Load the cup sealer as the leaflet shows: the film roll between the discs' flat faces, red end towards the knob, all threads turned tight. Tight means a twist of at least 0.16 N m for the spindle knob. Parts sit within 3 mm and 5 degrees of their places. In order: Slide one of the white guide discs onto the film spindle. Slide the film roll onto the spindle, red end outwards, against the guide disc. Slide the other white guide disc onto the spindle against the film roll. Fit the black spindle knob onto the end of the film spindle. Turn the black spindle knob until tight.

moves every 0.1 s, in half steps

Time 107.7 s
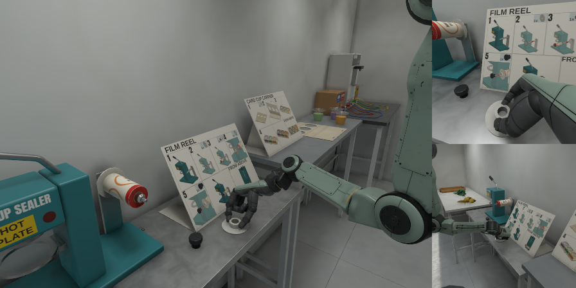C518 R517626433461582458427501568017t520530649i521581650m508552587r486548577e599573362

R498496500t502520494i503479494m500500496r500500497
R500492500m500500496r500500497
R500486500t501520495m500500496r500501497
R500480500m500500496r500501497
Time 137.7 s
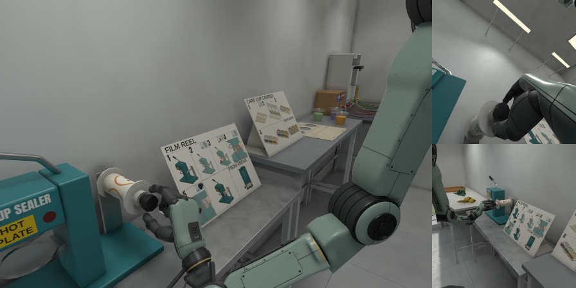C518 R461581388424500565517404520030t520522649i520590650m508552589r487548579e575570360

R502500500575498436500t500510500i500494500
R502500500569496444500t500504500i500494500
R502502500553496457500t500499500i500498500
R502500500529498475500t500504499i501492499m500500499r500500499
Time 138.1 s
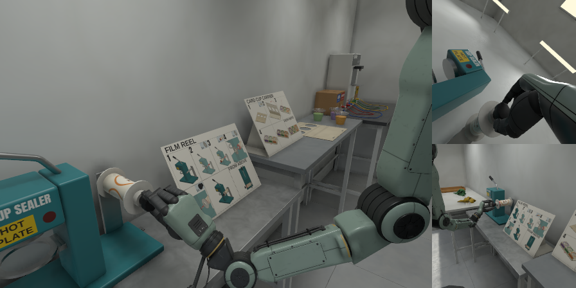C518 R461581388424500565476407471022t520528649i520586651m508552589r487548579e592573364

R502502500t500512497i502486497m500500496r500500497
R500502502498498502500t501516496i503482495r500500496
R500502502480500519500m500500496
R500502500456500539500t501516496i502481495m500500496r500500497
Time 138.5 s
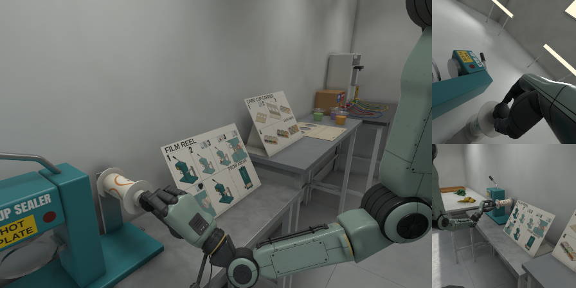C518 R461581388424499565478406473020t520530648i520584650m508552585r487548576e592573364

R500502500438500552500t501516497i502481496m500500496r500500497
R500500500428500560500m500500496r500500497
R500500500421502565500m500500496r500501497
R500500500419502566500m500500496r500501497
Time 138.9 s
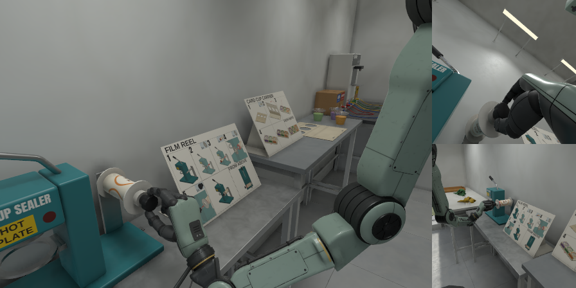C518 R461581388423500564521406525020t519529649i520584650m508552580r487548572e575570360

R500502500418504568500
R500502500419504566500t502516496m500501498r500501497
R500500500419502566500
R502500500419502566500
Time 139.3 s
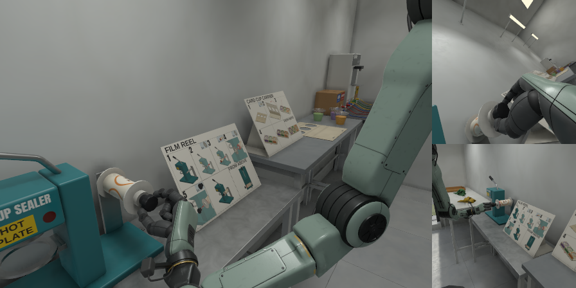C518 R461581388423499564559459570020t520529649i520584650m508553577r486550569e564566354

R500502500419502566500m500501499r500502499
R500502498421502567500
R500500498421502565500
R500500500419500564500
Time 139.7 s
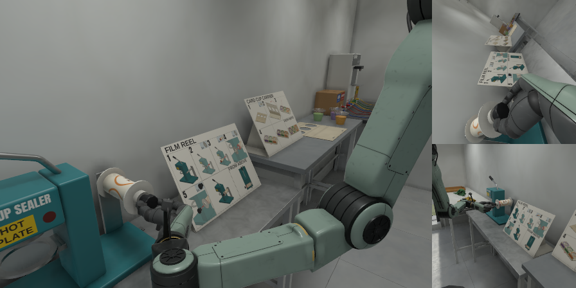C518 R461581388424500565559539570021t521529649i520583650m508554576r486552568e566567354

R502502500421500567500
R502500498421500567500
R500500498421500565500
R502500498421500567500
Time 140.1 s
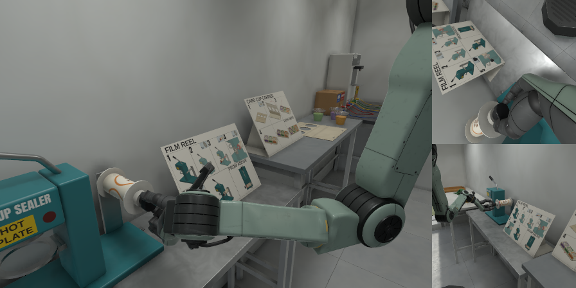C518 R461581388424500565523594527021t520528649i520582650m508554576r486552568e576570359

R502500498421498567500
R502502498425498564500
R502502498433500557500t501513497i502488497
R502500498454498538500t500505499i500496499
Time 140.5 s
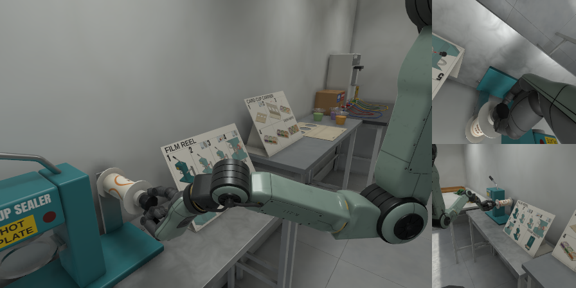C518 R461581388424501565475592470021t520528649i520582650m508554576r486552568e591573363

R504500499480498519500t501500500i500501500
Rt501499500
R502502500t501499500
Rt500499500i500501500
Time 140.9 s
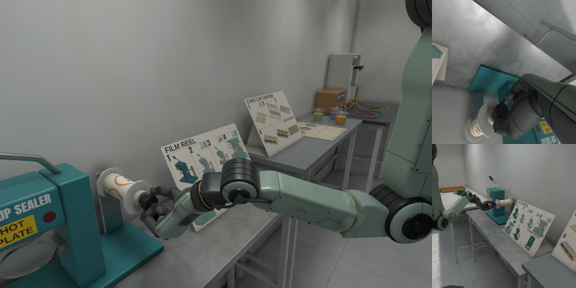C518 R461581388423500564468586461024t520526649i520584650m508554576r486552568e595573364

Rt500497500i500503500
R500502500500500500500t500493500i500508500m500499504r500499503
Rm500499507r500499506
R500500500t500497500i500504499m500500507r500499506
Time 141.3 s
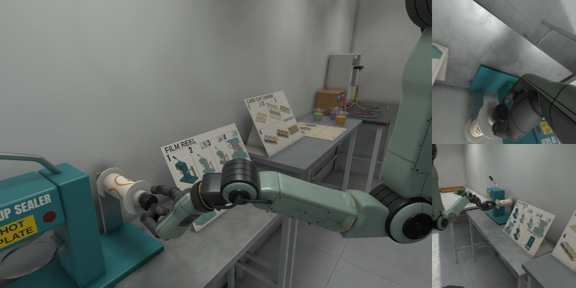C518 R461582388423500564468586461031t520522649i520590651m508553578r487551569e595573364

Rm500500507r500499506
R500500502503500496500m500500506r500498505
R498500502507500493500t499501500m500499505r500498505
R498500500526500478500m500500503
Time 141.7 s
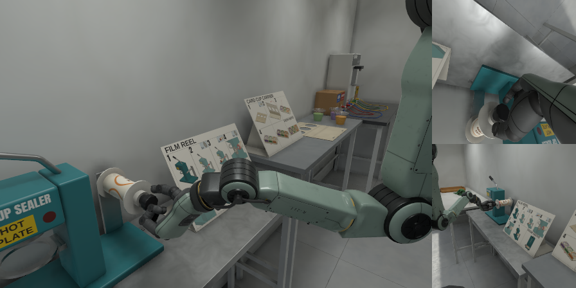C518 R461582388423500564470588464033t520520649i520592650m508553588r487549578e594573364

R498500500553498455500m500500502
R498500500570500440500r500500501
R498500500577502435500
R500500500579502433500
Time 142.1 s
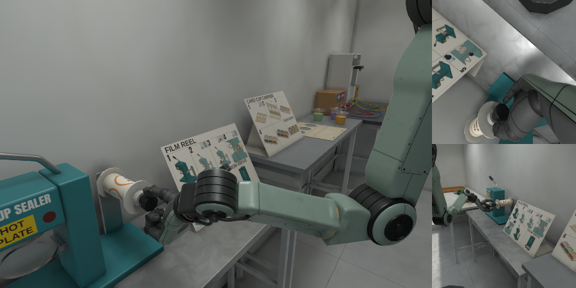C518 R461582388423500563510599512032t519521649i520592650m508553590r487548580e581571361

R500498500579502433500
R500498500580502431500
R500500500580502431500
R500500500579502433500
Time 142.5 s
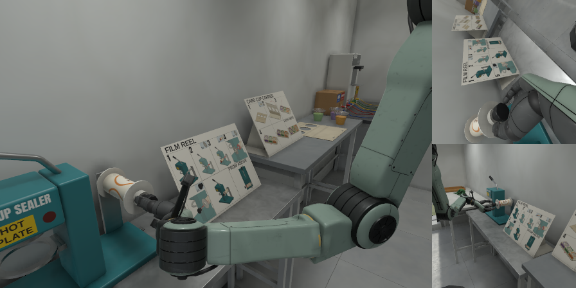C518 R461582388423501564553557563032t519521649i520592650m508553590r487548580e569568355

R500500500579502433500
R500500500580500431500
R500500502579500433500
R500500502579500433500
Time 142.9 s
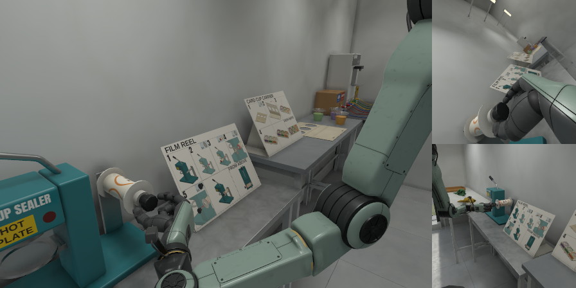C518 R461581388424501565563479575032t519521649i520592650m508553590r487548580e563566353

R502500502579500433500
R502500502579498433500
R502502500582498432500
R502502500581498434500t500503500i499498500
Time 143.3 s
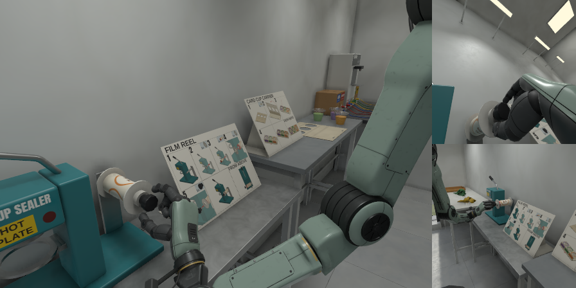C518 R460581388424501565534415540032t519521649i520592650m508553590r487548580e570568358

R502502502579498433500t500507500i499495500
R502502502577498435500t500510500i500491500
R504500501572496440500t500505500i501490500
R504500501560496450500t500503500i500496500
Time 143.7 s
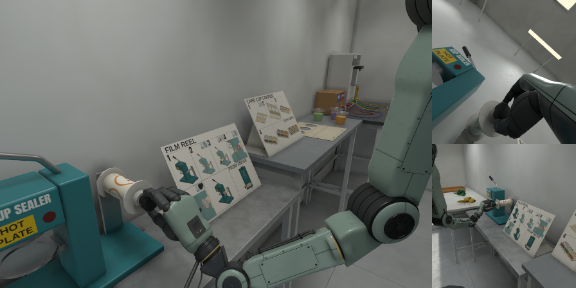C518 R460581388424500565486402484022t519528649i520585650m508553589r487548580e588572364

R504502501538498468500t500504499i500496499
R502502500519498485500t501514496i502488497m500500497r500500497
R500502500502498498500t502523494i504478494m500499496r500500496
R500500500488500510500t502523494i504476494
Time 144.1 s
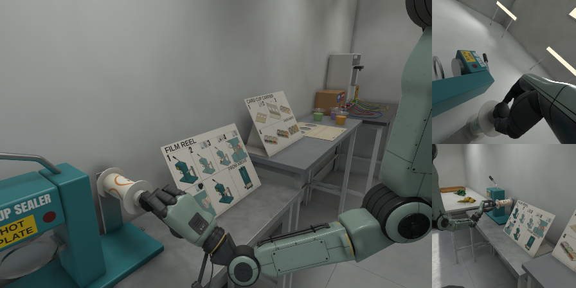C518 R461582388424499565473410467019t520531648i520585650m508552587r487548577e594573364

R500500500464500530500t502523493i504475493m500500496r500500496
R500500500444500549500m500500496
R500500500433500557500t503524493m500500496r500500497
R500500500426502562500m500500496r500501497
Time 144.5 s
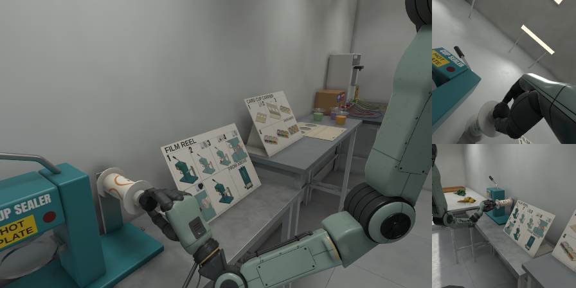C518 R461581388423499564504400504018t519531648i521584650m508552582r487549573e581571362

R500500500423502565500
R500500500423502565500m500500496r500501497
R500500500423502563500
R502500500421502563500m500501497r500501497
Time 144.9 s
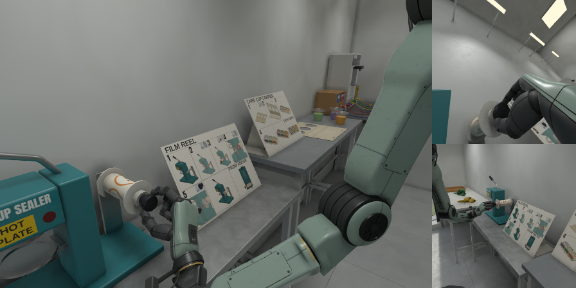C518 R460582388423499564548432556018t519531648i521584650m508552578r487550570e566567356

R502498500421502563500
R502500498421502563500
R502500498423502563500m500501499r500501499
R502500500423502563500
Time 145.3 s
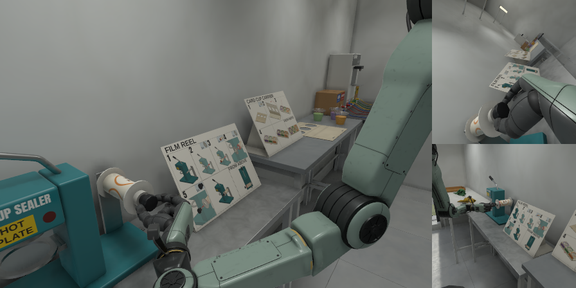C518 R460581388423500564564504577019t520530648i521584650m508553576r487551568e564566353

R502500500423502563500
R504500501423500563500
R504502501423500563500
R504502501423500563500
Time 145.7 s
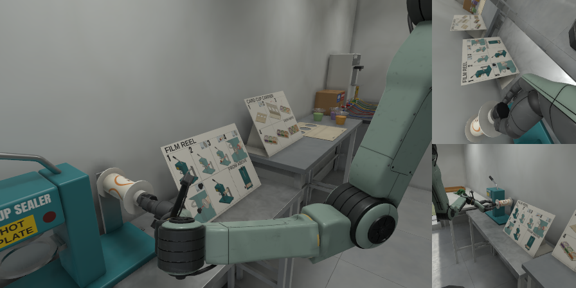C518 R460581388423500564544573553020t520530648i521583650m508554575r487551567e570569356

R504502501423500563500t503525493i502478493
R504502501423500563500
R502502498423500565500
R502502498426500562500
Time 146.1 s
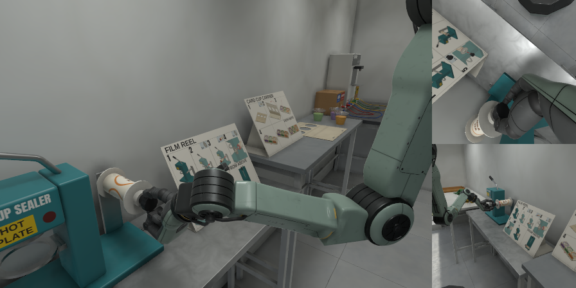C518 R460581389424500565505600505020t520529648i520583649m508554575r487551567e583572362

R504502499445498547500
R504502499466498530500
R504502499478498518500
R503502496486498512500t507525493i503478494
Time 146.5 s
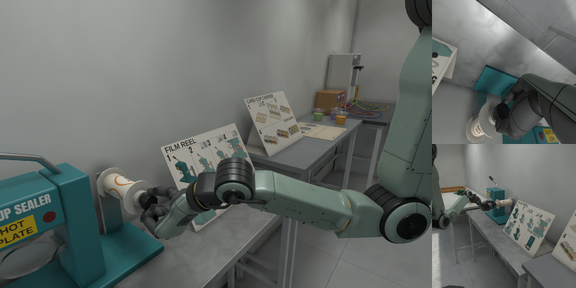C518 R461581389424500565473590467020t516530648i520583649m508554575r487551567e592573364

R503502496490498510500
R503502496492498509500
hold
hold
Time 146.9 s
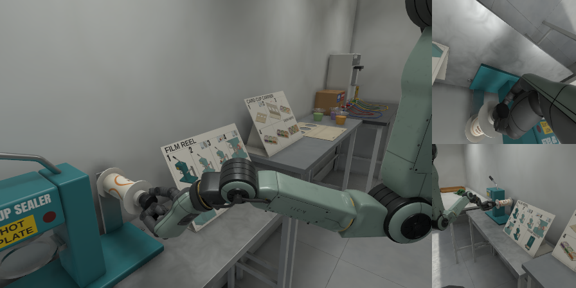C518 R460581388423500564468587462020t520529648i520582650m508554575r487551567e594573364

R500500500500500500500
hold
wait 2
R500500500500500500500
hold
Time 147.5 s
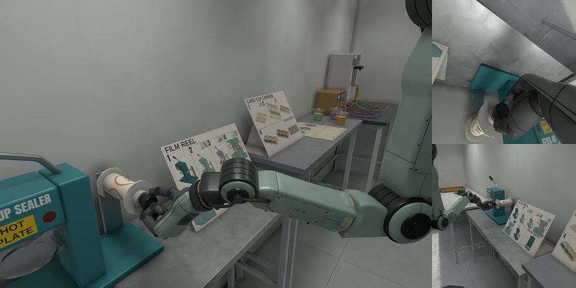C518 R460581389423500564467586462020t521529648i520583650m508554575r487551567e594573364

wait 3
R502502498t501513497i501489497
Rt500499500i500499500
R504502499i500501500
hold
Rt501500500i500501500
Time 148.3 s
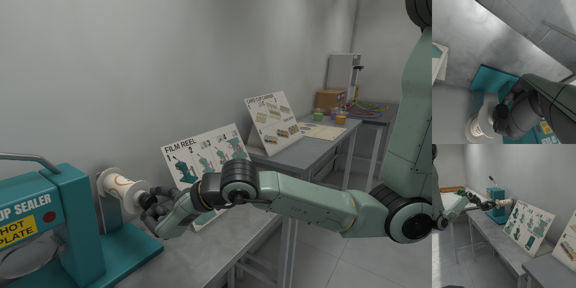C518 R461581388423500564468586462024t521526649i520585650m508554575r487551567e595573364

R500500500i500501500
Rt500496500i500505500m500500501r500500501
Rt500491500i500509500m500499506r500498506
Rt499491500m500499507r500497508
Rt499495500m500500507r500497508
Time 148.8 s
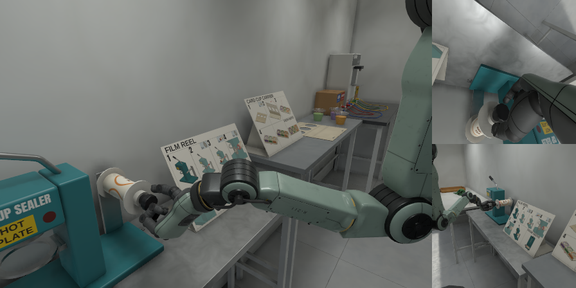C518 R461581388423500564468586462036t520518649i520593650m508553581r487549574e595573364

R500500500500500498500t499501500i500499500m500500507r500499506
R500500500505500495500m500500506r500500504
R500500500512500490500m500499505
R498500500536498470500t500501500
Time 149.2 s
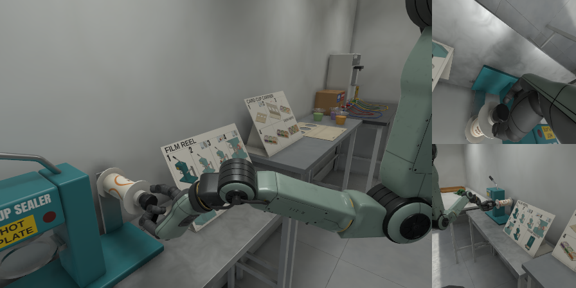C518 R461582388423500564474592469033t519520649i520592650m508552589r487548579e594573364

R498500500560498448500t500501500r500500501
R498500500570500440500
R498500500572502438500t500501500i500499500
R500500500572502438500t500505500i500495500
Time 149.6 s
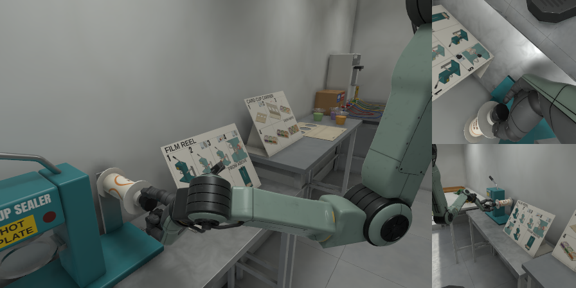C518 R460582388423500563519596522032t519521649i520591650m508552589r487548580e580571360

R502500500572502440500t500508500i500492500
R500500502572502440500t500510500i500490500
R498498500568502441500t500503500i500497500
R500500500546502460500t500509498i501492498m500500498r500500498
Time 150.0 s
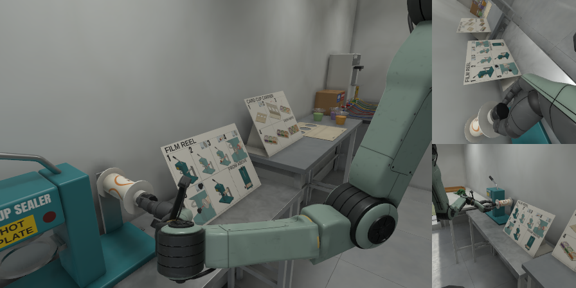C518 R461581388423501564553556563022t520527649i520585650m508552589r487548580e569568355

R500500500521502484500t501518495i503483495m500500496r500500496
R502500500502502498500t501519495i503481495
R502500500490500508500t500511498i501489498m500500496r500500496
R502500500468500529500t501512497i502488497m500500496r500500497
